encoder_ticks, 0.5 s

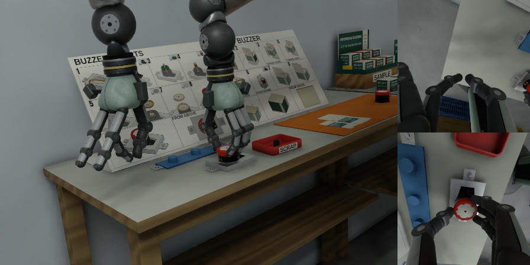R joints 64 11 -99 82 -73 -23 -17, 446 -8 46, 0 0 -100, -100 6 0, 43, tips 0 -28 145, 23 22 145, 0 33 147, -23 24 146. L joints 82 38 -114 93 -62 -7 -126, 503 228 96, -1 0 -100, -1 -100 0, 4, tips 0 12 145, 23 -101 130, 0 -10 147, -23 -101 131. Torso joints 881. Base. Camera -58 764 318, 58 -78 -25, -81 -58 -9
2781,2169,924,2975,1220,1789,1852,43,0,-28,145,23,22,145,0,33,147,-23,24,146,2986,2480,748,3109,1348,1967,619,4,0,12,145,23,-101,130,0,-10,147,-23,-101,131,881,0,0,2048

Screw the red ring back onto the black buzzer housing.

2764,2178,946,2978,1215,1773,2548,28,0,-16,142,23,19,145,0,18,144,-23,19,145,2984,2479,747,3107,1349,1967,618,4,0,12,145,23,-103,129,0,-9,147,-23,-103,129,882,0,0,2048
